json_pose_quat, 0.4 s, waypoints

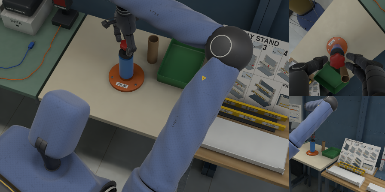R 607 201 219, 0 0 -100, 53 85 0, 53, tips 0 -38 176, 15 37 178, -15 37 178. Camera -167 -453 1445, 44 31 -84, 62 -79 2
{"arm": {"position": [0.607, 0.201, 0.219], "rotation": [0.000, 0.274, 0.962, 0.001], "gripper": 0.053, "thumb": [0.000, -0.038, 0.176], "index": [0.015, 0.037, 0.178], "middle": [-0.015, 0.037, 0.178]}}

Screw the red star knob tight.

{"arm": {"position": [0.609, 0.200, 0.219], "rotation": [-0.001, -0.124, 0.992, 0.001], "gripper": 0.054, "middle": [-0.015, 0.037, 0.177]}}
